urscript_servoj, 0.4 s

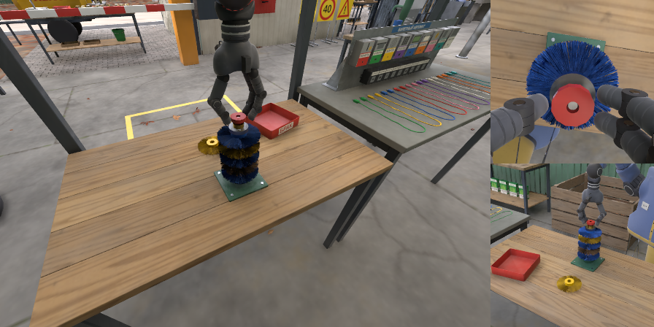R joints 149 15 -128 115 -49 43 -114, 629 -5 266, 0 0 -100, 50 -87 0, 47, tips 0 -36 176, 15 34 178, -15 34 178. Torso joints 464. Camera 139 -7 536, 73 -3 -68, -4 -100 0
servoj([2.5945, 0.2634, -2.2339, 2.0003, -0.8589, 0.7547, -1.9856])
rq_move(176)
set_thumb([0.000, -0.036, 0.176])
set_index([0.015, 0.034, 0.178])
set_middle([-0.015, 0.034, 0.178])
set_torso([0.464])

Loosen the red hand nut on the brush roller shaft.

servoj([2.5302, 0.2987, -2.1437, 1.9860, -0.9808, 0.7355, -1.2057])
rq_move(175)
